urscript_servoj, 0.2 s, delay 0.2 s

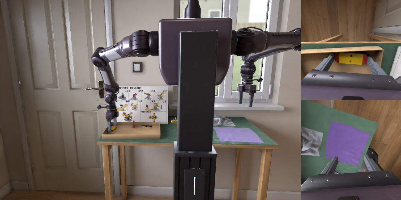R joints 112 81 -127 117 -75 -4 14, 366 -371 213, -1 0 -100, -94 -34 1, 76. L joints 72 58 -120 65 -45 9 7, 445 485 19, 0 0 -100, 99 -10 0, 97. Torso joints 842. Base. Camera -915 117 514, 97 7 -21, 7 -100 -1
servoj([1.9563, 1.4204, -2.2229, 2.0479, -1.3054, -0.0686, 0.2525]) # right
rq_move(78) # right
servoj([1.2609, 1.0092, -2.0957, 1.1276, -0.7807, 0.1552, 0.1279]) # left
rq_move(30) # left
set_torso([0.842])
set_base([0.000, 0.000, 0.0000])

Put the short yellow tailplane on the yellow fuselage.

servoj([1.9549, 1.4217, -2.2241, 2.0481, -1.3031, -0.0704, 0.2512]) # right
servoj([1.4011, 1.1003, -2.1164, 1.2840, -0.8774, 0.1084, 0.1602]) # left
rq_move(53) # left
set_torso([0.843])
set_base([0.000, 0.000, -0.0001])
